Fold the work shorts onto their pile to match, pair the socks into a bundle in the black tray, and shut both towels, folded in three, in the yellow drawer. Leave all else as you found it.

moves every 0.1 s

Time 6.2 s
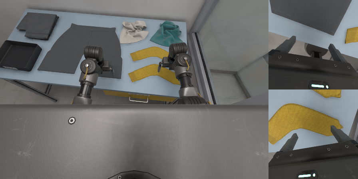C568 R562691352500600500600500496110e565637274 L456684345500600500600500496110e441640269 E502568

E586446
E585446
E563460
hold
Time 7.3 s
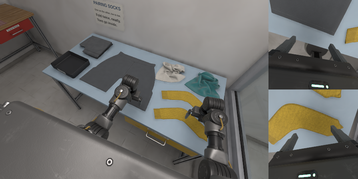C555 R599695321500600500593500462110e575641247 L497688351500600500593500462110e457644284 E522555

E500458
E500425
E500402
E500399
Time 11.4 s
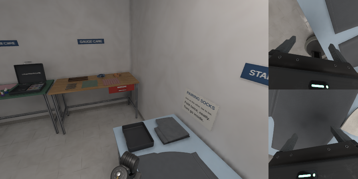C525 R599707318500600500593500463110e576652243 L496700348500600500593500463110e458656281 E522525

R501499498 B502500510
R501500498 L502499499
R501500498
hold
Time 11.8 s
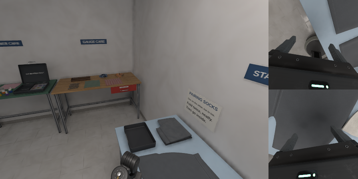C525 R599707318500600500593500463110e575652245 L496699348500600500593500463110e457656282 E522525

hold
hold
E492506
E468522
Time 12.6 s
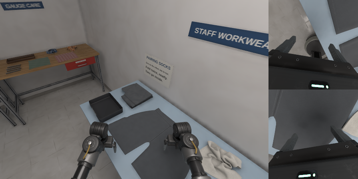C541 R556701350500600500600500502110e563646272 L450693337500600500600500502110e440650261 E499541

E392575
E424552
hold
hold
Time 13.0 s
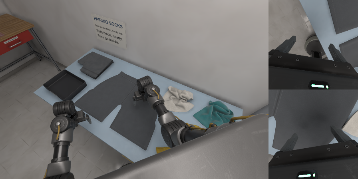C554 R515696363500600500594500533110e546641291 L418689317500600500594500533110e432645242 E481553

hold
hold
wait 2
R501500501500500500496 L502500500500500500496
R504499505501498501500 L511500498502502500500
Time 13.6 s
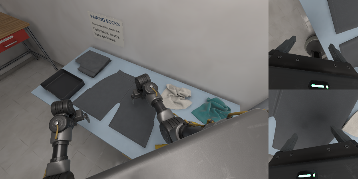C554 R514696363500600500594500534107e545641292 L418688317500600500594500534109e432645241 E480554

R507499510503497502492 L522500496503503500492
R510498512504496502500 L529500494504504500500
R511498512503496502496 L530500494504504501496
R511498513503495503500 L531501495504505501500
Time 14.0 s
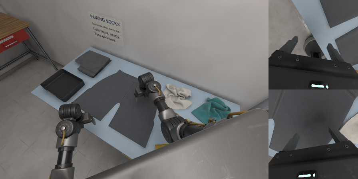C554 R517695368497600504592501539098e546641293 L429688314499600506596499528098e436646236 E480554

R510498514504495503495 L531501495505505500495
R510499515504495502500 L532501494505505500500
R511498515504495502495 L534501493505505500495
R512498516504495503500 L537501493505505500500
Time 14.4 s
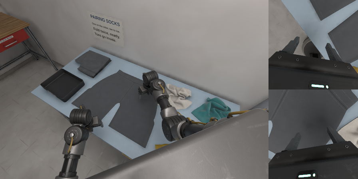C554 R521695374493599509589502546088e547640295 L441689312499599512598498522088e438648229 E480554

R513497516505495504495 L538501494505505500495
R513497517505494503500 L540500493505506500500
R513497517505494503494 L540501493506506500494
R513497518505494503500 L542501493506506500500
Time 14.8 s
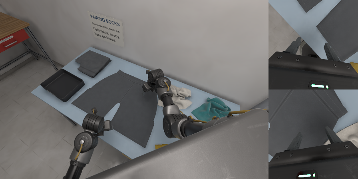C554 R527693381487598515584503554077e548640297 L459689309500598520599497513077e436648225 E480554

R513498518505494504494 L541500493506506500494
R513498519505494504500 L543500493506507500500
R514498519505494503495 L543501493506507500495
R514497518505494503500 L542500494506506500500
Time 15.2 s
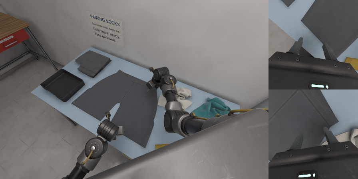C554 R533693389481596520579503561066e549638301 L476690306501596528600497504066e431648227 E480554

R514497517505494503495 L541500493506506500495
R512497517505495503500 L539500493505506500500
R512497517505495503495 L539500493505506500495
R512497516504495503500 L538500494505506500500
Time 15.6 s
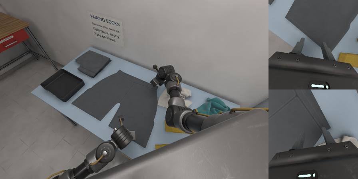C554 R537692395475594524575502566056e552635305 L490690303503594535600498497056e428646236 E480554

R512497516504495503496 L536500494505505500496
R511498514504495503500 L534500494504505500500
R511498514504495503496 L533500494504505499496
R510497513504495503500 L533500494504505499500
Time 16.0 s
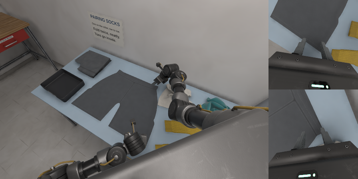C554 R542691402469591528569502572048e555632311 L506690301506591541599499489048e431643246 E480554

R509497513504496502496 L530500495504505500496
R510498512504496502500 L529500495504505500500
R509498511503496502500 L527500495504504500500
R506498507 L517500497
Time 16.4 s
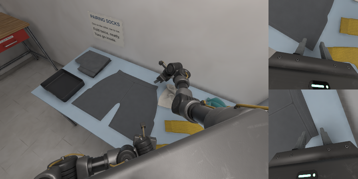C554 R546690406465589530565500576044e560629316 L516690299508589546599500483044e437640253 E480554

hold
L500499499500500500500
L499499499
hold
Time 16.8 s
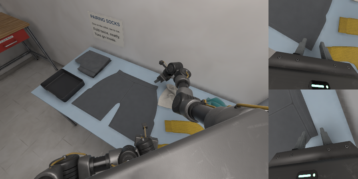C554 R546690407464588530565500576044e560628317 L518690299508588546599500483044e439640254 E480554

hold
R500501500 L500501500
R500505500e500505500 L500506500e500505500
R499513500e500514500 L499513500e500514500
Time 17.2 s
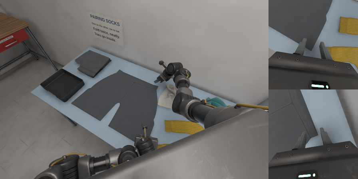C554 R546690407464588530565500576044e560627317 L518690299508588546599500483044e438639254 E480554

R500520500e500521500 L499520500e500521500
R500522500e500523500 L500522500e500523500
R500519500e499520500 L501519500e500520500
R500511500e499512500 L501511500e500512500
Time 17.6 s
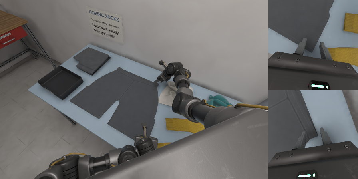C554 R546690406464589530565500576044e560627316 L518690298508588546599500483044e438639254 E480554

L500503500
hold
hold
hold
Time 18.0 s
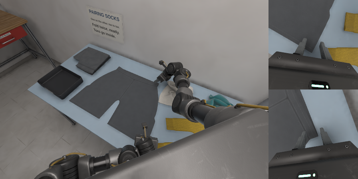C554 R546690407464588530565500576044e560628317 L518690299508588546599500483044e439640254 E480554

R499504498 L499503500
R498507496 L497506499
R497509494 L496509499
R497509494 L496510499
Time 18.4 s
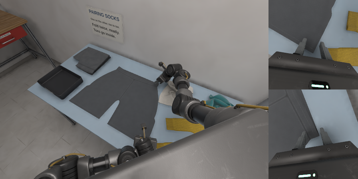C554 R545692405464589530565500576044e560629315 L517692298508588546599500483044e438640253 E480554

R496510493 L497510499
R497510493 L496510499
R497510493501499501500 L496510500
R497510494 L496510499
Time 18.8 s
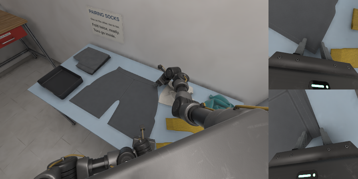C554 R544697402464588530564500577044e560631313 L515697298508588546599500483044e437641252 E480554

R497510494 L497509499
R498508495 L497508499
hold
R499501499 L499502500
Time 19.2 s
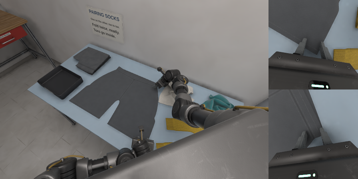C554 R543699401463588531564500577044e560632311 L515699298508588546599500483044e436641252 E480554

L500500500
hold
R500500500
L500500500
R500501501 L500501501
R499502501 L500502501
R499503501 L500502501
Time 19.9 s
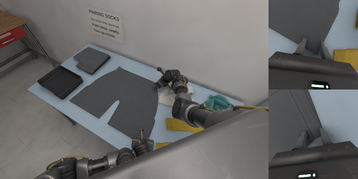C554 R543700401463588531564500577044e560632312 L514700298508588546599500483044e436641252 E480554

R499503500 L500503501
R499503500 L500503501
hold
L500502501
hold
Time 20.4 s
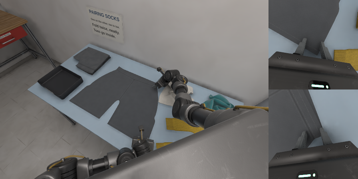C554 R543700402464588531564500577044e560631313 L515700299508588547599500483044e437641252 E480554

R499502500499500500500
hold
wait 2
R499503500
R499503500500500500491 L500503501500501500491
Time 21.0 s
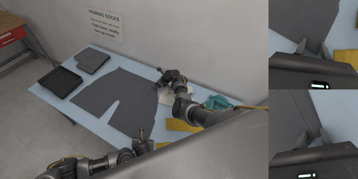C554 R543700402464588531564500577044e560631313 L515700299508588547599500483044e437641252 E480554

R498503499 L498503501
R497503498500500500490 L497503501499500500490
R496503497499500500490 L496503501
R496503496499500500490 L495503501500500500490
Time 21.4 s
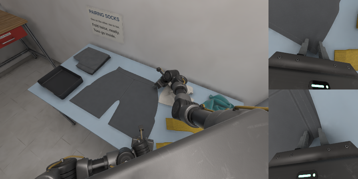C554 R542700401464588531564499577033e559632312 L514700299508588546598500482031e436641251 E480554

R497504496499500500490 L494503502500500500500
R497504497500500500490 L495503501500500500492
R497504496 L496503501
R497504496499499500492 L496503501499500500494
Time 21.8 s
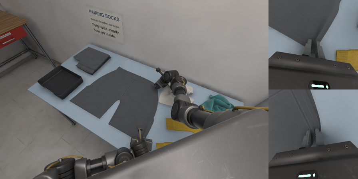C554 R541700400464588531565499576016e559633310 L513700300509588547598500482014e435641252 E480554

R497504496 L495503501
R497504496499500500494 L495503501
R496504496499500500495 L495504501
R496504496499500500495 L495504501
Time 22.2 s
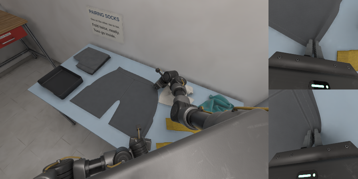C554 R540700399464588531564499577010e558634309 L511700300509588546598499482007e433641251 E480554

R497504497499500500495 L495503501
R499504498500500500495
hold
R499505499 L499504500
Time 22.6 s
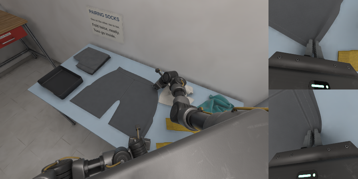C554 R540700399464588531564499577009e558634309 L511700300509588546598499482007e433641251 E480554

hold
hold
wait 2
R499502499498500500500 L499500500500500501500
R499500499498500501500 L498497500501500501500
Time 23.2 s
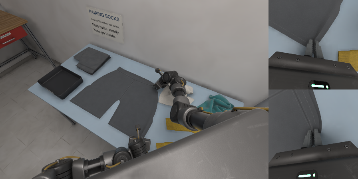C554 R540700399464588531564499577009e557634309 L510700300508588546598500482007e433641251 E480554

R499496500 L499491501502500500500
R499491500500500501500 L498485502503500499500
R498486500501500501500 L498480501504500499500
R497483501502500502500 L497477502505500499495
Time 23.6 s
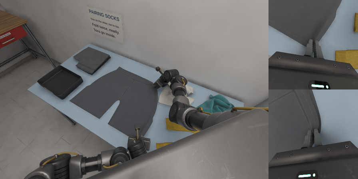C554 R539696398463587531564501577008e556634308 L510693300509586551598500482007e430639255 E480554

R495481502502500502500 L494473503506500499500
R495479503502500502500 L492470505507500498500
R493478504502500502500 L489469506507500498500
R492479505502499502500 L487470507507500499500
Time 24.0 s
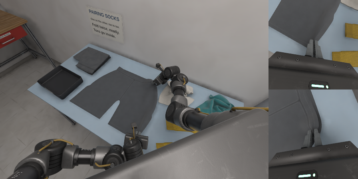C554 R537687400460585533564500576008e552634308 L506681302511580559598499482004e424632266 E480554

R490479506502500502500 L485471507506499499500
R490479507502500502500 L484470509506499499500
R487480507502500502500 L482472510506500498500
R487481508502500502500 L480473512506500498500
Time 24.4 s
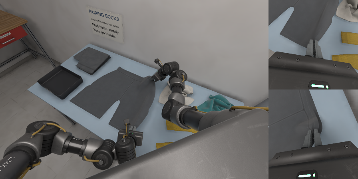C554 R532679402458583535564500577008e548632310 L499670306513574566598498482004e418619279 E480554

R485482508 L477475513506500499500
R484482509501500501500 L476475513505500499500
R483483509501500501500 L475476514505500499500
R483484510502500501500 L473478515505499499500
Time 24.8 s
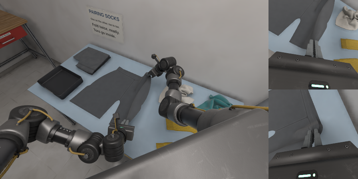C554 R526672406456582537564500577008e545630312 L489660311514569571598498482004e410606287 E480554

R481485511502500501500 L471480517505499499500
R481488512 L470482517504500499500
R479488512501500501500 L469484517503500499500
R478488512 L468484518503500499500
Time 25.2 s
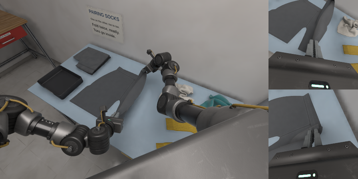C554 R518667411455581538564500577008e542627315 L477652318515565575598498482004e399594289 E480554

R478491511 L468488518502500499500
R478491512 L468487520503500499500e455524453
R479493512 L467491519502500499500e459531443
R478493513 L466490522503500499500e468517454
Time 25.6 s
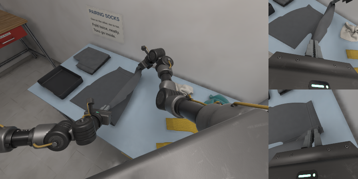C554 R510664416455581538564499577008e541623320 L466648325516563576598497482004e382603272 E480554

R480496512500500499500 L467495518e475504469
R482497511 L472496516
R487499508 L479498512
R492499505 L486499508
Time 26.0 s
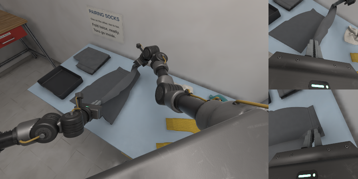C554 R502663420456582538564499577008e540618324 L454647332516562577598497482004e374602263 E480554

R496500501 L494499503
hold
R500499500
hold
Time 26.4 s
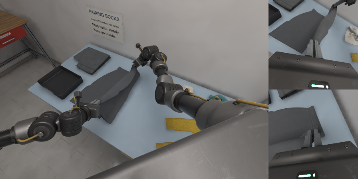C554 R502663420456581538564499577008e540617325 L453647333516562577598497483004e372601263 E480554

L500500500
hold
hold
hold
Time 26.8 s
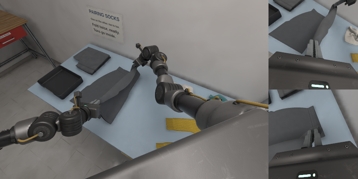C554 R502663420456581538564499577008e540617325 L453647333516562577598497482004e373601263 E480554

hold
hold
hold
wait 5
R501500500 L501500500 B500500501
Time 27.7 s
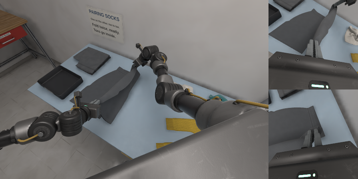C554 R502663420456581538564499577008e540617325 L453647333516562577598497483004e373601263 E480554

R502500499 L502500500 B500500503
R504499499 L502500500 B500500505
R505499499 L503499500500501500500 B501500508
R507499500500501499500 L504499501 B501500510
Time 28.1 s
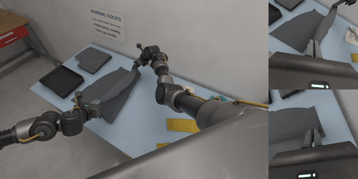C554 R503663420456581538564499577008e540618324 L454647333516562577598497482004e373601264 E480554

R509500500500502499500 L505500502500501499500 B501500511
R513500499500502500500 L507500502500502500500 B501500513
R516500498500502500500 L509500502500502500500 B501500515
R519500498500503500500 L510499502500503500500 B501500516
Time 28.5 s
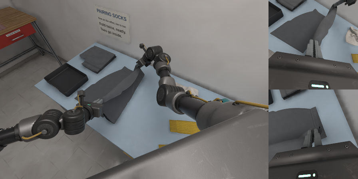C554 R509663420458582539567499575008e542619323 L457647334518562577598496479004e375602265 E480554

R521500498500503500500 L512500503500503500500 B501500517
R524500498500503500500 L514499504500503500500 B502500519
R525500498500503500500 L515500504500503500500 B502500521
R526500498500504500500 L516500504500504500500e509498511 B502500522
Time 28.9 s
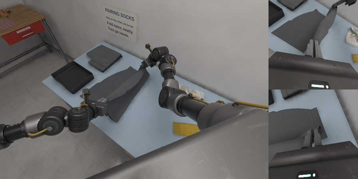C554 R518663419459582541570499571008e545622321 L462647336522562576597496475004e378603269 E480554

R528500496500504500500 L517500504500504500500 B501500522
R531499495500504500500 L518499504500504500500 B501500523
R533499494500505500500 L520499503500505500500 B502500525
R533499494500505500500 L520499503500505500500 B502500525
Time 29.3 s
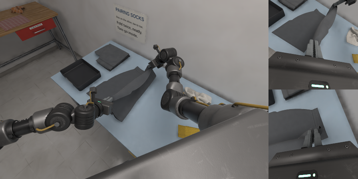C554 R531663417462582544574499567008e548625319 L470647337527562574595497468004e383603274 E480554

R534501494500505500500 L520500504500505500500 B502500525
R536501493500505500500e504506494 L521500504500505500500e513499512 B502500525
R536500492500505500500e503505495 L522499503500505500500e513499513 B502500525
R536500491500505499500 L523499502500505500500e514500512 B502500525
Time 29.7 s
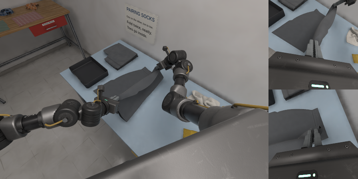C554 R544663414464581546578499562008e549627316 L478647339531562572593496463004e388602277 E480554

R536499490500505499500 L522500502500505500500e514501510 B502500526
R535499490500505500500 L522499502500505500500e514500510 B502500525
R535500490500505500500 L522499502500505500500e514500509 B502500525
R534500489500505500500 L522500501500505500500e514500509 B502500524
